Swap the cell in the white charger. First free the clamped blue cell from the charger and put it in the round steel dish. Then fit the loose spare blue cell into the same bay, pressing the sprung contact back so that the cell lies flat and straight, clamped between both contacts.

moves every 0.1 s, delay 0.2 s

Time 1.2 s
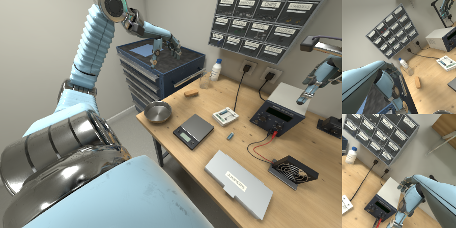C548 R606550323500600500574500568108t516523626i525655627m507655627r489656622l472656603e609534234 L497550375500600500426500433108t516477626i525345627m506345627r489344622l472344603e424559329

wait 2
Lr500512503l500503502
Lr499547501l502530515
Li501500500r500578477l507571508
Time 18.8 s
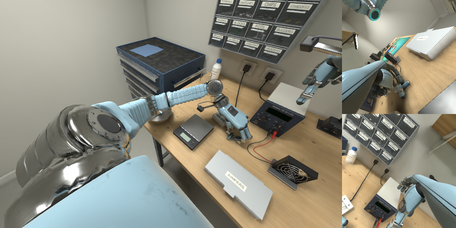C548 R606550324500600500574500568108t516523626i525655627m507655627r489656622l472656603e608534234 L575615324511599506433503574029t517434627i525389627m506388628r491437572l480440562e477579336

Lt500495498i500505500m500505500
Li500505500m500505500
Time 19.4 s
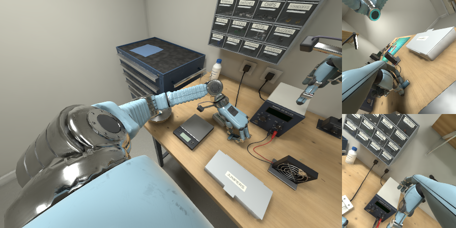C548 R606550324500600500574500568108t516523626i525655627m507655627r489656622l472656603e608534235 L575615323511599506433503574011t516425627i526397627m506398627r491437572l480440562e477579336

L500502500t501495499i499503499m500503498r500501496l501500497
Lt501492498i499505499m499505498l501500496
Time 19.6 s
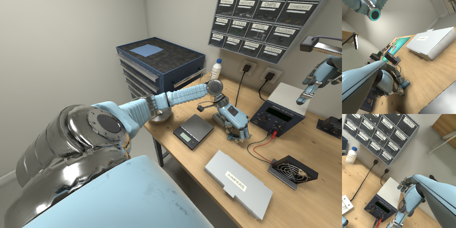C548 R606550324500600500574500568108t516523626i525655627m507655627r489656622l472656603e609534235 L575614323511599506433503574012t516427627i526398628m507398628r491437572l480440562e477579336

Lr500500496l501500496
L500497499t501493497i499505499m500505499r500500496l501500497
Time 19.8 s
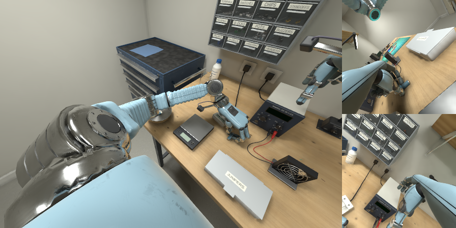C548 R606550324500600500574500568108t516523626i525655627m507655627r489656622l472656603e609534235 L575614324511599506433503574010t516426628i525399627m507399627r491438569l480440560e477579336

L500487499500501499500r500500496l501500497
L500475503501502498500r499500496l500500497
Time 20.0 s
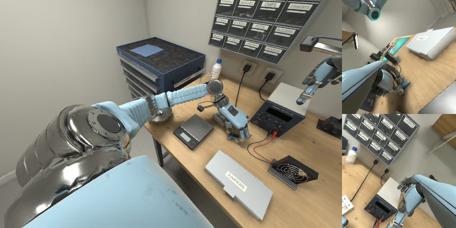C548 R606550324500600500574500568108t516523626i525655627m507655627r489656622l472656603e609534235 L575614324511599506433503574009t516425627i525399627m506400627r491438567l480440558e477579336

L500468510502504497500t501491496i499508499m500507499r499500496l500500497
L501470521503505495500r499500496l500500497
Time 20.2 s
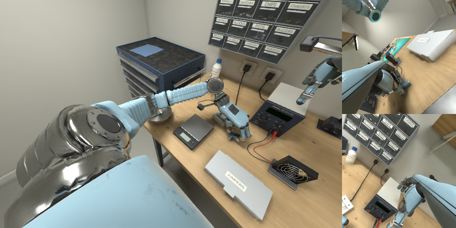C548 R606550324500600500574500568108t516523626i525655627m507655627r489656622l472656603e608534234 L575611323512599506434503575009t516425627i525399627m507400627r491438565l480439556e476578336

L503479535504507494500
L503488545505508493500t501490496r500499497l500499498
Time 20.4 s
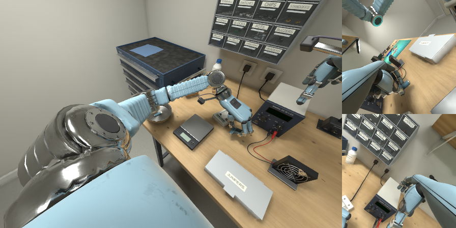C548 R606550324500600500574500568108t516523626i525655627m507655627r489656622l472656603e609534235 L575604327515599508437504577008t516425626i525400627m507401627r491438562l479439554e477575338

L503494548505507493500
L503499545505507494500
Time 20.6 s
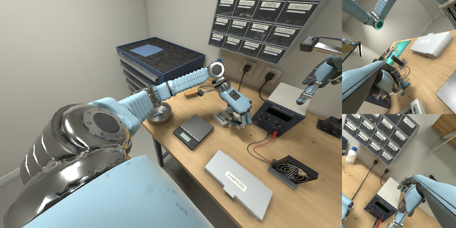C548 R606550324500600500574500568108t516523626i525655627m507655627r489656622l472656603e609534235 L576600335520597510441504581008t516425626i525401628m507401627r490439561l479439552e480572340

L502502539504507494500m499507498r499498499l500499499
L502504530504505495500
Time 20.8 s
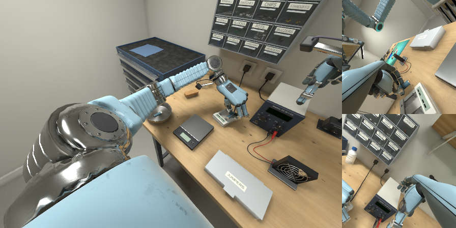C548 R606550324500600500574500568108t516523626i525655627m507655627r489656622l472656603e608534234 L577599346526596511446505584008t516425626i525401628m507401628r491438559l478438552e483569341

L502506521503503497500
L501506512r500498499
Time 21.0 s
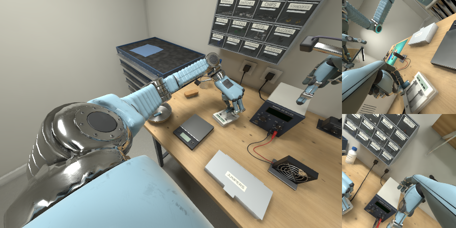C548 R606550324500600500574500568108t516523626i525655627m507655627r489656622l472656603e608534234 L578600354531594512451505587008t516425626i525401628m507401628r490437559l478438551e489566341

L500503504501500500500
L500500501501500500500
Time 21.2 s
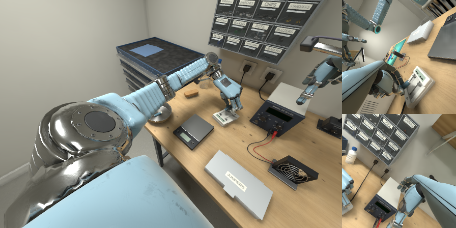C548 R606550324500600500574500568108t516523626i525655627m507655627r489656622l472656603e608534234 L578601358533593513453505588008t516425626i525401628m507401628r490436558l478437551e492564341

hold
hold
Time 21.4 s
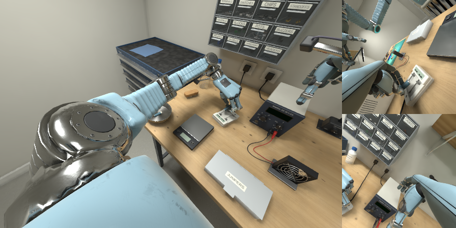C548 R606550324500600500574500568108t516523626i525655627m507655627r489656622l472656603e608534234 L578602358533593513453505588008t516425626i525401628m507401628r490435558l478437551e493563341

L500507499501501500500
L500514499502503501500
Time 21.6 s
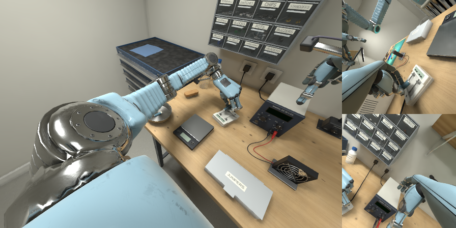C548 R606550324500600500574500568108t516523626i525655627m507655627r489656622l472656603e608534234 L578601359533593513453504588008t516425626i525401628m507401628r490435558l478437551e494563341

L500515499
L500511499
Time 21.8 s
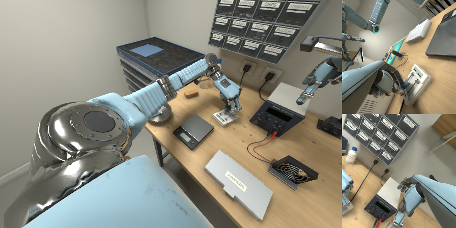C548 R606550324500600500574500568108t516523626i525655627m507655627r489656622l472656603e608534235 L578604358534593514454503589008t516425626i525401628m507401628r490435558l478437551e494563341

L498508499
L497504499499500501500
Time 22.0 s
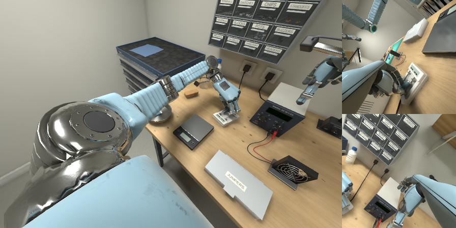C548 R606550324500600500574500568108t516523626i525655627m507655627r489656622l472656603e608534234 L578607358533593514455503589008t516425626i525401628m507401628r490435558l478437551e495564340

L498502499
L499501498
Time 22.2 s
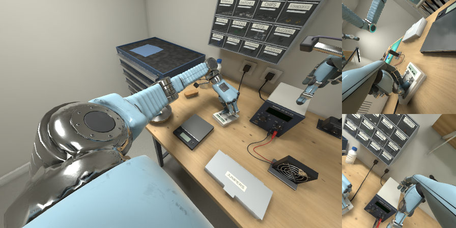C548 R606550324500600500574500568108t516523626i525655627m507655627r489656622l472656603e608534234 L578608358533593514455503589008t516425626i525401628m507401628r490435558l478437551e495565340

L498501499500500501500
L498500499t501493497i500505498m499505498
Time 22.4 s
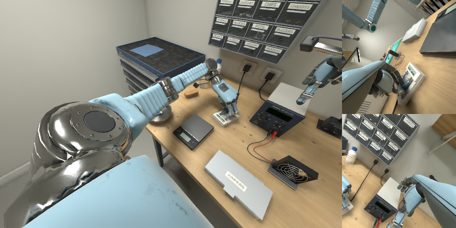C548 R606550324500600500574500568108t516523626i525655627m507655627r489656622l472656603e608534234 L578609358532594513455503589008t516425626i525401628m507401628r490435558l478437551e495565340

Lt500498499i500502499m500502499
Lt500501500i500499500m500499500
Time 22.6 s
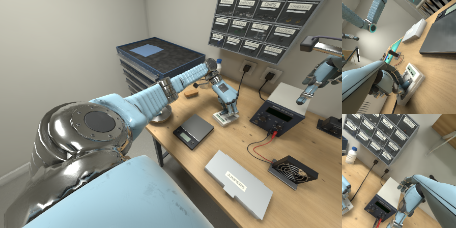C548 R606550324500600500574500568108t516523626i525655627m507655627r489656622l472656603e608534235 L577609358532594513455503589008t516425626i525401628m507401628r490435558l478437551e495565340

L500499500t500502500i500496501m500497500
L500498500t500503502i500494500m500495500
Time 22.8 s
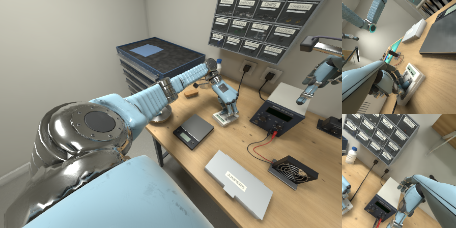C548 R606550324500600500574500568108t516523626i525655627m507655627r489656622l472656603e608534234 L577609358531594513455503589010t516427626i526401627m507401627r490435558l478437551e495565340

L500497500t500506500i500491500m500490500r500501506l501502504
L500497500t500502501m500493500r500501505l501501504
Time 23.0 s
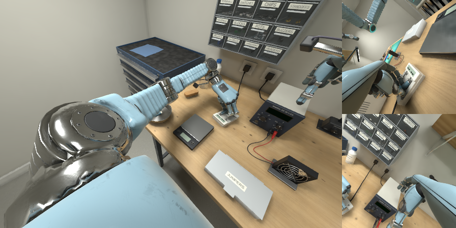C548 R606550324500600500574500568108t516523626i525655627m507655627r489656622l472656603e608534234 L577609358531594513455503589013t516428626i526398628m507399628r490435558l478437551e495565340

L500495500t500499501i500497500m500497500r500501509l501501507
L500493500499500501500t500489499i500505500m500505500r500501510l502500509
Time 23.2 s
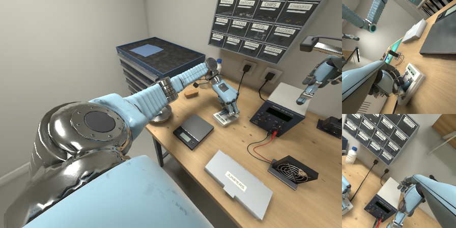C548 R606550324500600500574500568108t516523626i525655627m507655627r489656622l472656603e608534234 L577608358531594513455503589022t516431627i526393628m507392628r491436561l478439553e495565340

L501492501498499502500i500505500
L502493502497499504500t500496498i500505499m500505499
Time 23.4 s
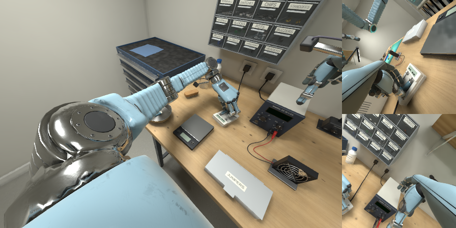C548 R606550324500600500574500568108t516523626i525655627m507655627r489656622l472656603e608534234 L577607358531594513455503589023t516431628i526391628m507391628r491437566l479439557e495564340

L502495502497499505500t500497500i500505500m500505500
L501497501498500504500t500495499i500505500m500505500
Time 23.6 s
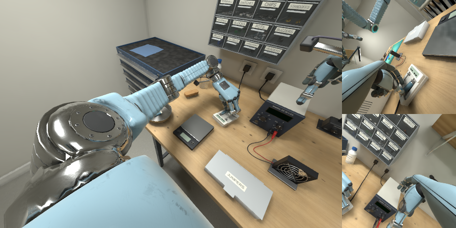C548 R606550324500600500574500568108t516523626i525655627m507655627r489656622l472656603e608534234 L577605358529595511454503589010t516423627i526396628m507396628r491437572l480439563e496563340

Li500505500m500505500
L500502499500500501500t501495499i500505500m500505500
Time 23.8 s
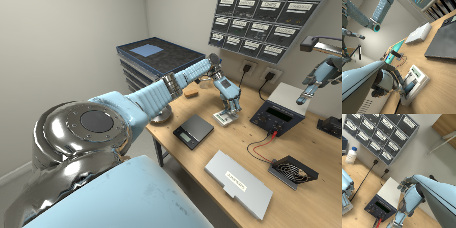C548 R606550324500600500574500568108t516523626i525655627m507655627r489656622l472656603e608534235 L578605358526596509454504589007t516422627i526399627m507399627r491437572l480439563e499561340

L500504499i500505500m500505500
L500505499t500501500i500501500m500501500
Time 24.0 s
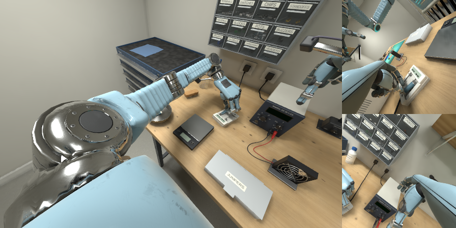C548 R606550324500600500574500568108t516523626i525655627m507655627r489656622l472656603e608534234 L578605359525596509454504589000t516418626i526402627m507402627r491437572l480439563e500560340

L499505499t500498499i499501499m500502499r500500497l500500498
L499505500t500493497i499503498m499504498r500501496l501500496
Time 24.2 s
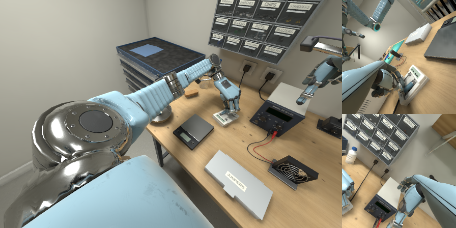C548 R606550324500600500574500568108t516523626i525655627m507655627r489656622l472656603e608534234 L578606358524597509454503589000t517417625i526405627m507405627r491437572l480439563e501560340

L499504500t501491497i499505499m499505498
Lt501494498i499504500m500503499r500500496l501500496
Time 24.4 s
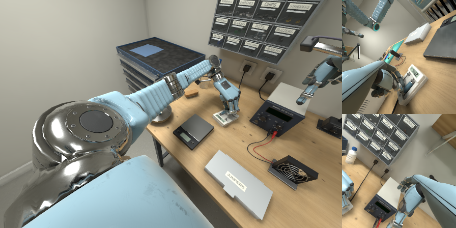C548 R606550324500600500574500568108t516523626i525655627m507655627r489656622l472656603e608534235 L577607358524597509454503589000t516416625i525405627m507405627r491437570l479439562e500560340

L499502500t500499500i500501501m500501500r500500496l501500497
Lt501500500r499500496l500500497
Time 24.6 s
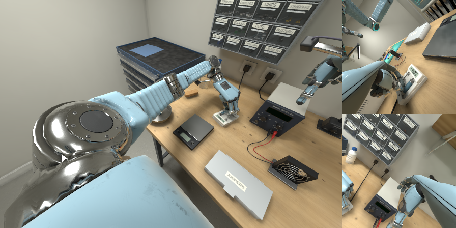C548 R606550324500600500574500568108t516523626i525655627m507655627r489656622l472656603e608534235 L577607358525597509454504589000t516414624i525406626m506406626r491438568l480439559e501561340

Lt500499500m500501500r499500497l500500497
Li500502500m500502500r499499498l500500499
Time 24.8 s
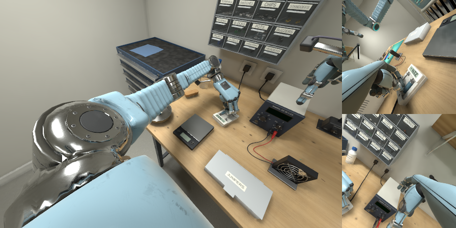C548 R606550324500600500574500568108t516523626i525655627m507655627r489656622l472656603e609534235 L577607358525597509454504589000t516415625i525406627m507406627r491438566l480439557e501561340

L499502500r500498499l501500500
L499496500i500501501m500501500r500498501l501500502
